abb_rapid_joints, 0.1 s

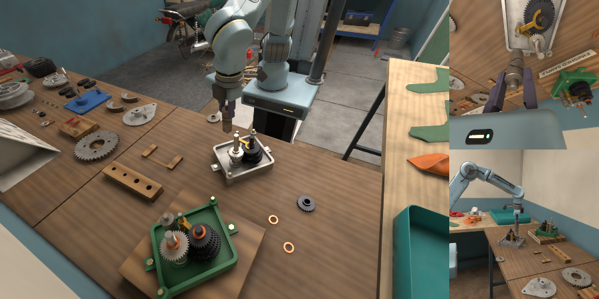R joints -21 31 -23 89 -6 73 -4, 595 52 196, 0 1 -100, 38 93 1, 28. Torso joints 523. Base. Camera 1006 273 538, -60 -35 -72, -48 88 -3
MoveAbsJ [-20.9,31.4,-23.3,89.1,-6.5,73.0,-3.8], vmax, fine, tool0;
g_MoveTo 27.9;
Set_torso [522.8];
Set_base [0.0,0.0,0.0];

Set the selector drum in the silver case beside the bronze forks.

MoveAbsJ [-21.3,33.7,-23.7,94.0,-2.1,65.4,1.7], vmax, fine, tool0;
g_MoveTo 0.0;
Set_base [-0.1,0.0,0.0];
